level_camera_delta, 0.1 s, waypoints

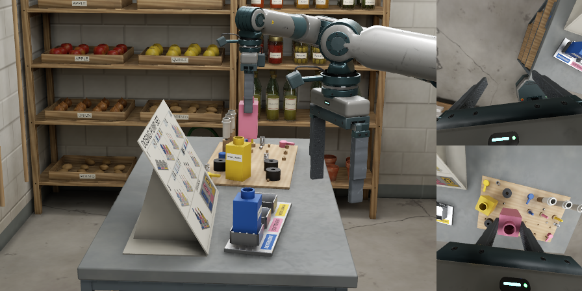R 93 478 2122, 0 100 0, 9 0 100, 55. L 214 424 1252, 0 100 0, -36 0 93, 128. Base. Camera 679, 0 27 96, 100 0 0

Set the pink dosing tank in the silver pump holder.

R523442421500534500490 L500500500500500500500 B500501500
